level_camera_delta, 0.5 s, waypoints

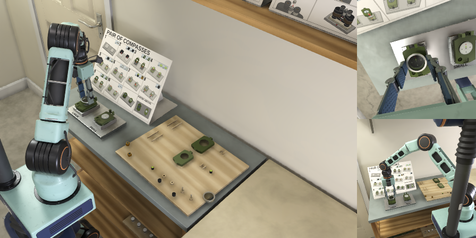R -387 1065 1380, 0 100 0, 72 0 -70, 51. Base. Camera 1147, 1 65 76, 100 -2 0

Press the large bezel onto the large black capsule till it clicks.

R500509500500500500487 B500500500
